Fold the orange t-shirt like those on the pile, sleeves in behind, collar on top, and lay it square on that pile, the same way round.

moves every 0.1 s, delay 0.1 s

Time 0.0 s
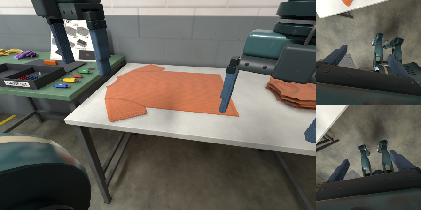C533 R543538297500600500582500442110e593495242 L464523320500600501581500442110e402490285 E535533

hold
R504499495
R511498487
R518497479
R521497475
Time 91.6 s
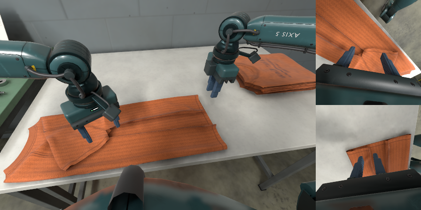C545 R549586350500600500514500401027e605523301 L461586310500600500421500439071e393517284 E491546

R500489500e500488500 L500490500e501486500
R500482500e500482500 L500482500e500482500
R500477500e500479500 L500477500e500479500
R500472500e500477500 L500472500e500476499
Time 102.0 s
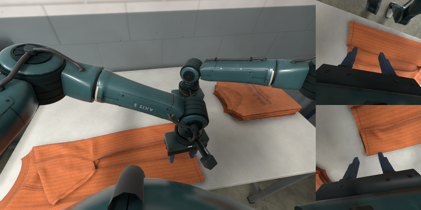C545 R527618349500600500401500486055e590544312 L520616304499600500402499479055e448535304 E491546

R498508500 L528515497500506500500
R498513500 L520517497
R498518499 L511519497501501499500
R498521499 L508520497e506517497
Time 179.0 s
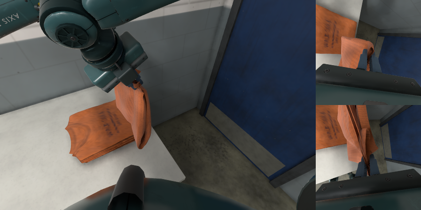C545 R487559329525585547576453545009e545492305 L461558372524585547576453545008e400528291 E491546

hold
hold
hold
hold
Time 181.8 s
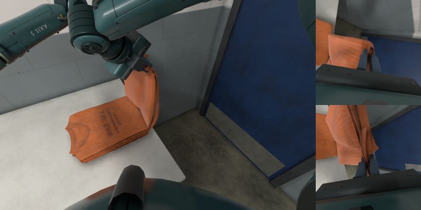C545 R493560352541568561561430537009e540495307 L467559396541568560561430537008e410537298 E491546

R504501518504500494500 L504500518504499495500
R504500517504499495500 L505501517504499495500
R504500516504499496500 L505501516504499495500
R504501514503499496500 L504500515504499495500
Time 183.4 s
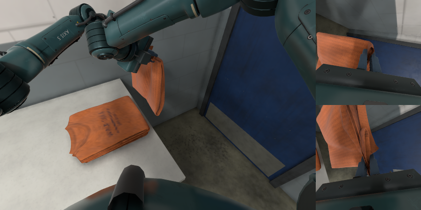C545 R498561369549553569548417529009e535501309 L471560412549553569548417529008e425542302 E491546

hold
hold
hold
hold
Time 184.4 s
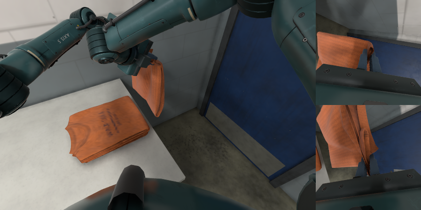C545 R498564369549553569548417529009e534502309 L471563412549553569548417529008e423543302 E491546

R498520498e500519509 L499516498
R499520498e499517507 L498516498
R499520498 L498515498
R497518497 L498515497
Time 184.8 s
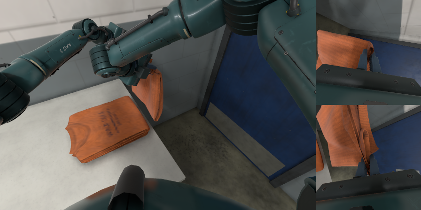C545 R497573368550553569548417529009e533509312 L470570411549553569548417529008e422547301 E491546

R492511494500500501500 L492509494499500501500
R486504491499499502500 L486504492498500502500
R482502489498499503500 L482501490498500503500
R482501489498500504500 L482501489498500504500
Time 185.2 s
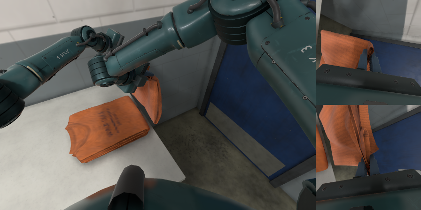C545 R493579365548555569549418530009e530512312 L467574409548555568549419531008e418549300 E491546

R483501490498500504500 L483501490499500504500
R483501490498500503500 L483501490498499503500
R483501490498500503500 L482501490498499503500
R482501490498499504500e490500496 L482501490498500504500
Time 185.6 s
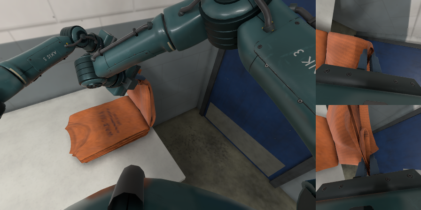C545 R486579361545559567554422533009e527514311 L459575404545559567553422533008e410549297 E491546

R482502489498499504500 L483502490498500504500
R483502490499499504500 L483501490498500503500
R484504490498499504500 L483504491498500504500
R484506491497499505500 L484506491498499505500
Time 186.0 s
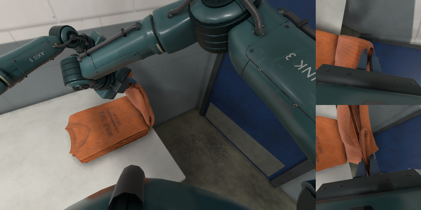C545 R478580357541564566558427536009e523514310 L451576400541564565558426536008e403548294 E491546

R485507491497499506500 L485507491498499506500
R485506491498499506500 L484507491497499506500
R485507491498499506500 L484507491497499506500
R485507491497499506500 L485508491497499506500
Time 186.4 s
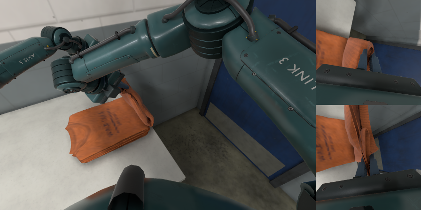C545 R471583353534569563563433539009e521517310 L444579396534569564563433539008e399546291 E491546

R485507491497499506500 L484508491497499506500
R486506491498499506500e495501498 L485506492498499505500
R491504494 L491504495499499503500
R497501498499500501500 L497501498
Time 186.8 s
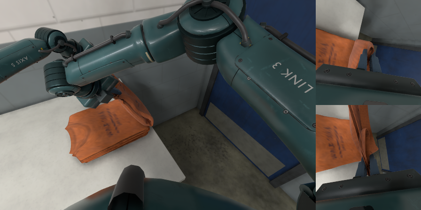C545 R464586349527574561568440542009e519518309 L437582392527574561568440543008e395546288 E491546

hold
hold
hold
hold
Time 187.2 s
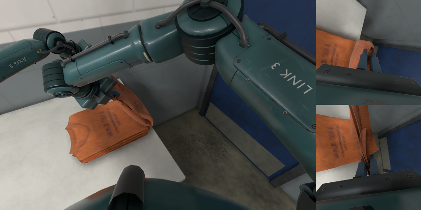C545 R464587349527575561568441543009e519519309 L437582391526575561568441543008e395546288 E491546

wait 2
L500500500500500501500
hold
R501500500 L501500501 B500501500
R503500501 L504500502 B499502501
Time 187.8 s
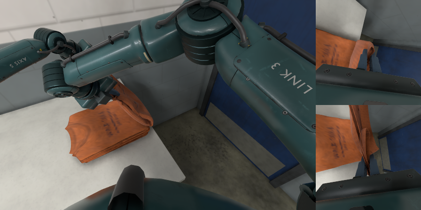C545 R464587349527575561568441543009e519519309 L437582391526575561569441543008e395545288 E491546

R505500502 L506500502 B499504502
R507499502 L508499502 B499506502
R509499503 L510499504500501500500 B499508502
R511500504500501500500 L511500505 B498509503
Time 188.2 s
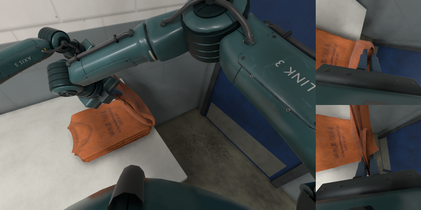C545 R466587350526575561568441543009e521518310 L440582392526575561569441543008e397545290 E491546

R511500504 L512500505 B498509503
R511499504500501500500 L511500504 B498509503
R511500503 L512500504500501500500 B498509503
R509500503 L510501504 B498508503
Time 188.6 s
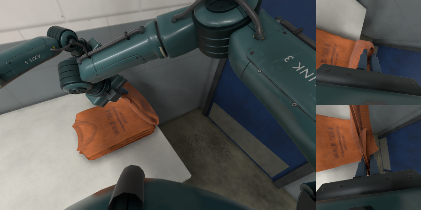C545 R471586351527575560569441542009e525517312 L445582395527575561569441542008e401545293 E491546

R499500500 L499501500500500500500
L501501501
hold
hold
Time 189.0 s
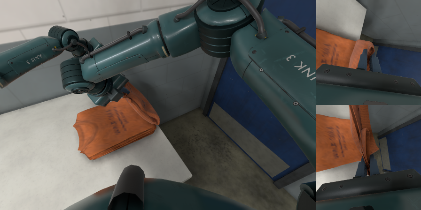C545 R472586352527575560569441542009e526517313 L445582395527575561569441542008e401545293 E491546

hold
hold
hold
hold
hold
hold
R500501501
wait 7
R499500501
R496500500 L497501500 B501497499
R494500499 L495501499 B501495498
B500501500
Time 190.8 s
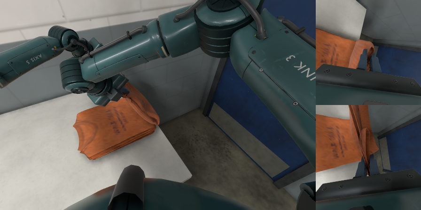C545 R471586352527575560569441542009e526517313 L445582395527575561569441542008e401545293 E491546

R496501500 L496501500
B500500500
hold
hold
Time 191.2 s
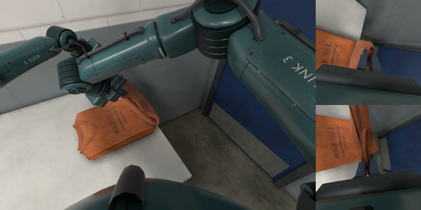C545 R470586351527575560569441542009e525517312 L444582394527575561569441542008e400545292 E491546

hold
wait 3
R498501500 L498502501
R493505498499500502500 L493506498499500502500
R488509495497500504500 L488511495497500504500
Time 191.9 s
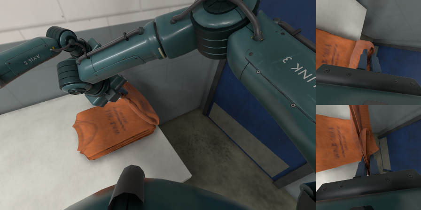C545 R470587351527575560569441542009e524518312 L444583394527575560569442542008e400545292 E491546

R486511494496500505500 L486513494497499505500
R486512493497500506500 L486514495497499505500
R486512493497499506500 L486514495496500505500
R486512493496499505500 L485513494496500505500
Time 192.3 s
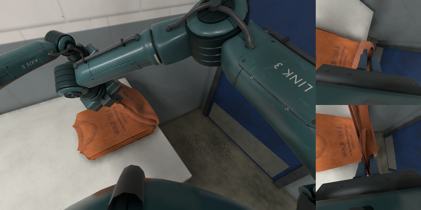C545 R465591348521579557573449544009e523521312 L438588391521579557573449545008e398546291 E491546

R486511494496500505500 L485513494497500505500
R486512494497500505500 L486514494497500505500
R486513494497500506500 L487515494497500505500
R486514493497500506500 L486516494497500505500
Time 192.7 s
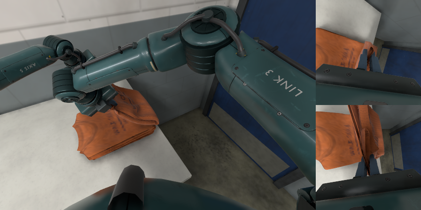C545 R459596345515583553577456547009e521525312 L433593388515583553576456547008e397546290 E491546

R487515494497499505500 L486517494496500505500
R487516494496499505500e496508499 L486517494496500506500
R487515494496500506500 L487517494497500506500
R486515493497500506500 L486517494497499505500
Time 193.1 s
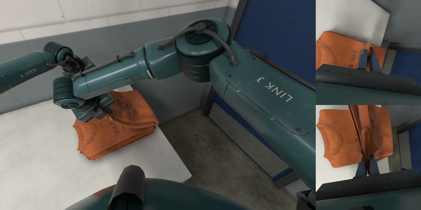C545 R454603343509587549579464549009e519529312 L427600386508587549580464549008e396547289 E491546

R486515493497500505500 L486517494497499505500
R487514494497499505500 L487516495497500505500
R492509497 L492510497
R497504500499500501500 L496504499499500501500
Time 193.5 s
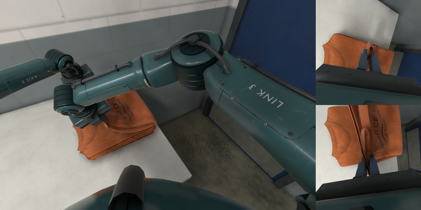C545 R449609340502589546581472551009e518533312 L422606383502589546581472551008e395549288 E491546

R499501500
hold
hold
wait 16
R496507499499500502500 L496507500499500502500
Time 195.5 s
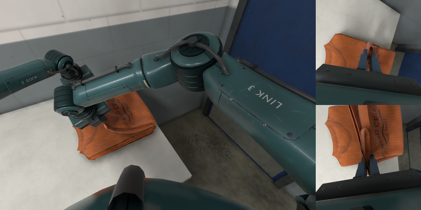C545 R449609340502589545581472551009e518534311 L422606383502589545581472551008e395549288 E491546

R492513497498500503500 L493514497498500503500
R491515496497500503500 L491517496498500503500
R491515496498500504500 L490517496498500503500
R491515496498499504500 L491516496498499503500
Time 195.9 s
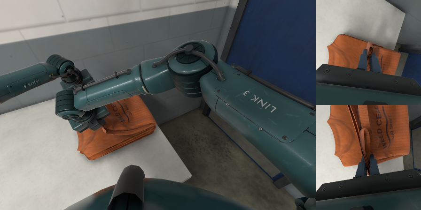C545 R446614338499590543582476552009e517537311 L419612381499590543582476552008e395550288 E491546

R491515496498499503500e500518499 L491516496498499503500
R491515496498500503500 L491517496498500503500
R491515496498500503500 L491517496498500503500
R492515496498499503500 L492516497498500503500
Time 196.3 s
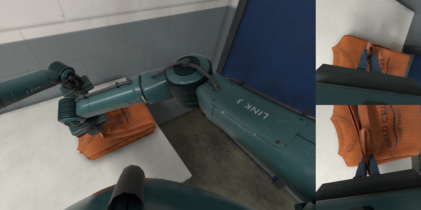C545 R443620337495591541583481552009e516544310 L415618379495591541583481553008e395552288 E491546

R494515497498499503500 L493515498498500503500
R494515497498500503500 L494515498
R493515497 L494516497499499502500
R494515497499500502500 L493516497499499502500
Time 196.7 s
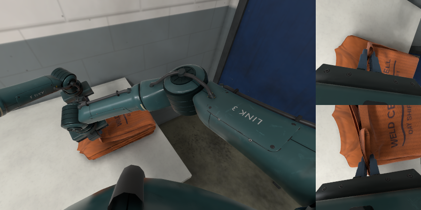C545 R440626335491592539583485553009e515548309 L413624378492592539583485553008e396555288 E491546

R494514498498499502500e501517496 L494514498499500502500
R496509499 L496510499499500502500
R499504500500500501500
hold
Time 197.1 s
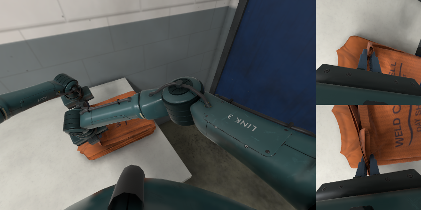C545 R439631334490592537583487554009e514555307 L411629377489592538583488554008e397557288 E491546

R499501500 L499501500
hold
hold
hold
R497505499498500502500 L497506500499500501500
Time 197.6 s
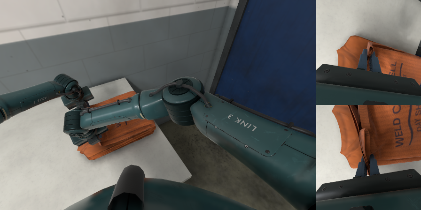C545 R439631334489592538583487554009e515555307 L411629377489592538583488554008e397557288 E491546

R494509497498500503500 L494510499498500502500
R493511497498500503500 L494512498498500503500
R493511497498500503500 L494512497498500503500
R493511497498500503500 L493512497498500503500
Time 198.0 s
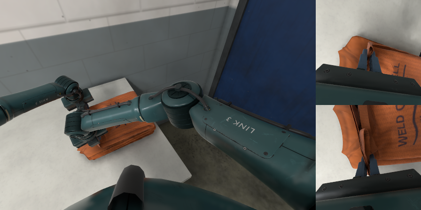C545 R437634333487592536584491554009e514557306 L410632376487592536584491554008e398558288 E491546

R493510496498500503510 L493512498498500503503
R494506497 L494509498
R495503498498500502509 L496505498498500502510
R496501499498500503500 L497502499498500502500
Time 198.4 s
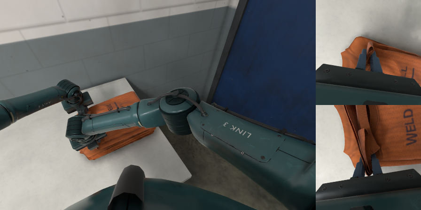C545 R435638332484593534584495554019e513560305 L407636375484593534584495554012e399560288 E491546

R497501499498500503507 L497501500499500502508
R496501498 L496501499499500502500
R496501498499500501506 L496501499499500502506
R496501498498500502500 L496501499498500502500
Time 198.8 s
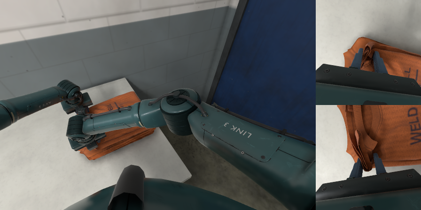C545 R433638331481593532584499554029e513560305 L406636374481593532584498554029e400559289 E491546

R496501499498500502507 L497501499498500502507
R496501499498500502500 L497501499499500502500
R496500499499500502500 L496501499499500502500
hold
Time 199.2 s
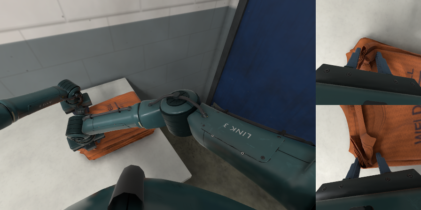C545 R432638330478593530584502554042e513561305 L405636373478593530584502554042e400559289 E491546

L499501500
hold
hold
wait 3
R497501499499500502509 L497501499499500502509
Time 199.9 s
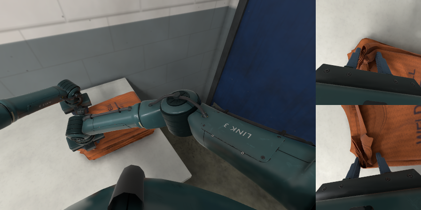C545 R431638330477593530584503554042e514561305 L404636373477593530584503554042e400559289 E491546

R494500497498500503518 L494500497498500503517
R493500497497500503500 L493500497497500503500
R492500497497500504515 L492500497497500504513
R492500497498500504500 L493500497498500504500
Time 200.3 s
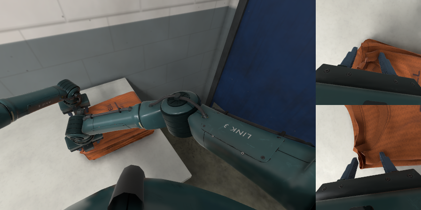C545 R429637329473593527584508554064e514562305 L402636372473593527584508554063e400559289 E491546

R493499497498500503509 L493500498498500503509
R493499497497500503500 L492500497497500503500
R493500497497500504509 L493500497497500504509
R492500497497500504500 L492500497498500504500
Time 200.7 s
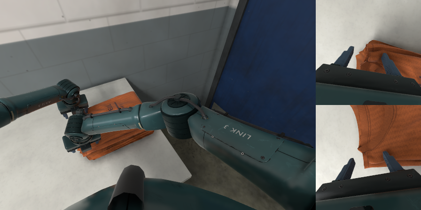C545 R426637327469592524583514553082e514563304 L399636370469592524583514554081e400558289 E491546

R493500497498500503500 L493500498498500503500
R495500498499500502500 L495500498498500502500
L498501500
hold
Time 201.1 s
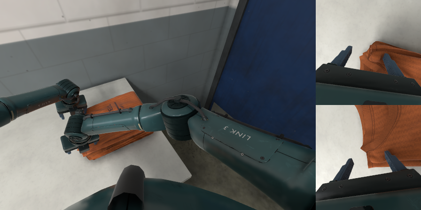C545 R424637326465591522583519553086e514563304 L397635369465591522583519553086e400558290 E491546

hold
hold
R500489500 L499490499
R501477499e505484510 L499478499
R502473500e506481511 L498473500
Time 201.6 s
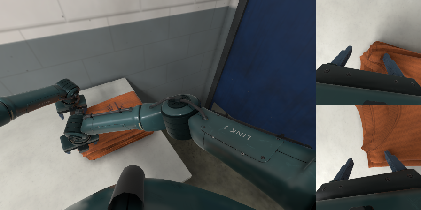C545 R424635326465591522583519553086e514563304 L397633369465591522583519553086e399557289 E491546

R504474501499500499503 L498474498500500500504
R516474502499499498500 L496476492499501498500
R531476504500499496504 L494478485498501497503
R538478506500500495500 L493479482498501496500
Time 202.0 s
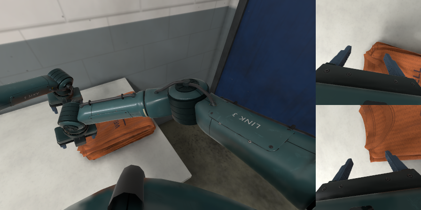C545 R427623326466592521583518553089e519555310 L396622366466592522583518553090e393550287 E491546

R539478506499500494503e531478517 L493479480498501495503
R538478506499499494500 L493479481498502495500
R538478506499499494503 L493479481498502496504
R539478506499500494500 L493480481498501496500
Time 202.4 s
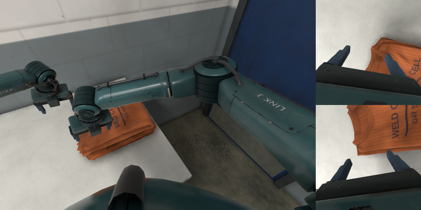C545 R444612328473594521583512554096e532546317 L393612358473594521585514550095e384545278 E491546

R540479506499500494503 L493481480498501495500
R545483506499498494500e537483506 L493484473498503496500
R550487505498497495500e543485505 L493487465497504496504
R498501500500500500500 L500502502500500500500
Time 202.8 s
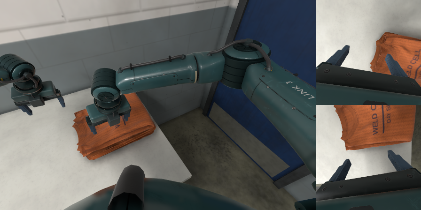C545 R461604330480596520584506554102e546540321 L390604349478596519587510548099e376541269 E491546

hold
hold
R500501501499500500503
hold
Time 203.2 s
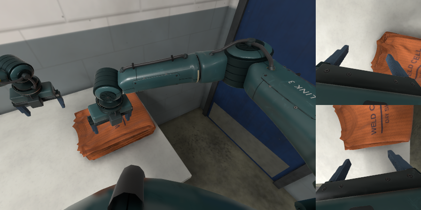C545 R461604330479596520584506554102e546540321 L390605349478596519587510548103e377541269 E491546

hold
hold
hold
hold
